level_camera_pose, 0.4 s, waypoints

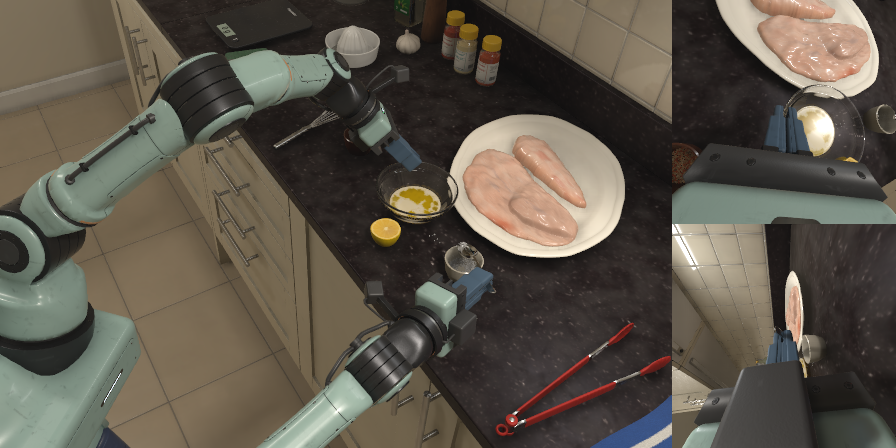R 202 724 617, 68 11 73, 4 98 -18, 1. L 130 751 918, 66 75 -5, 11 -16 -98, 6. Camera 1722, 0 70 71, 100 0 0
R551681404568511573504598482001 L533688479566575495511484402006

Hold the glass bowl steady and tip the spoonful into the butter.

R531675424593514535495597474000 L533688479566575495511484402000
